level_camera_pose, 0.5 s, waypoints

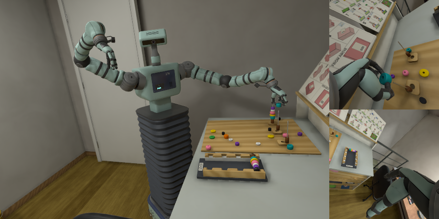R -253 52 958, 0 100 0, 52 0 -85, 81, tips 13 -10 103, 18 89 104, 3 90 105. L 603 394 1111, 0 100 0, -51 0 86, 13, tips 15 -21 91, 15 -56 92, 5 -38 52. Base. Camera 565, -4 29 96, 99 13 0
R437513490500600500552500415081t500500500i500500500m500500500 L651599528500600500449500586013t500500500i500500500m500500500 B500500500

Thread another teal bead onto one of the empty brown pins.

L651602528500600500449500586000t501495498i501506498m500500501
